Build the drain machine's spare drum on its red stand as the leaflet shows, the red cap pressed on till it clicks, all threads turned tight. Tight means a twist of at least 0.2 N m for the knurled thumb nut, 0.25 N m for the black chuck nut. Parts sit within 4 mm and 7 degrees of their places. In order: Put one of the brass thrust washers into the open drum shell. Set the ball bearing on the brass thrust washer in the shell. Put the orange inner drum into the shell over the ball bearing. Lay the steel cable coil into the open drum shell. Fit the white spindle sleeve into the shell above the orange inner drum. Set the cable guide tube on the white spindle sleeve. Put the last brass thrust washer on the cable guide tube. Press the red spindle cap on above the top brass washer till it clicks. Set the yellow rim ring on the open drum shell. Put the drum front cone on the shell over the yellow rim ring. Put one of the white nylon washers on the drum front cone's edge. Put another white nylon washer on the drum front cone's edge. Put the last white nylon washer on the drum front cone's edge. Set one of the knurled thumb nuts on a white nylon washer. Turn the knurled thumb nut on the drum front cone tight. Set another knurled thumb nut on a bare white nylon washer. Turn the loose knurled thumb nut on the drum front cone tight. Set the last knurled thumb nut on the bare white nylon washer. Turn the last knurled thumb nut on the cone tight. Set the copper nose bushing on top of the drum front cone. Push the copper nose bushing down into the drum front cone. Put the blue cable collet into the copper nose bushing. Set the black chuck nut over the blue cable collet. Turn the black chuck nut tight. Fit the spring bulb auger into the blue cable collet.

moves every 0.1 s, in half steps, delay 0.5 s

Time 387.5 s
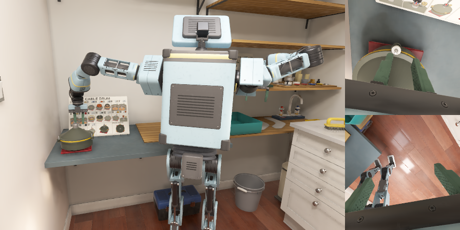C515 R639563596500600501598500479110e675493530 L350606591500600500596500529034e394508544

L607506520500498498500
L609508520500496498500
L609508520
L607506520
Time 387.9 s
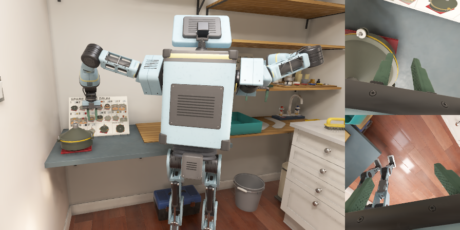C515 R639563596500600501598500479110e675493530 L372602595499600500595501530034e396498541

L607506520500498500500e491524527
L609506520500496500500
L607506520
L607506520
